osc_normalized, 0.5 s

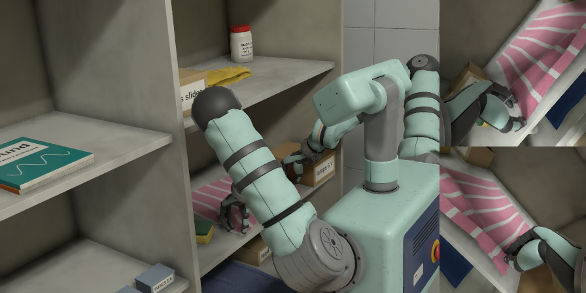R 383 -283 26, 6 -1 -100, 100 0 6, 0, tips 12 35 103, 17 47 105, 4 46 104. L 381 -14 14, -8 0 -100, -99 7 8, 29, tips 13 -19 104, 18 -60 105, 3 -60 105. Camera -368 926 684, 60 -72 -35, -78 -62 -8

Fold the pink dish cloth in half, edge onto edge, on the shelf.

[-0.004, -0.002, -0.004, 0.000, 0.000, 0.000, 1.00, 0.000, 0.000, 0.000, 0.000, 0.000, 0.000, 0.000, 0.000, 0.000, -0.005, 0.001, -0.008, -0.013, -0.121, 0.028, 0.28, 0.000, 0.000, 0.000, 0.000, 0.000, 0.000, 0.000, 0.000, 0.000]
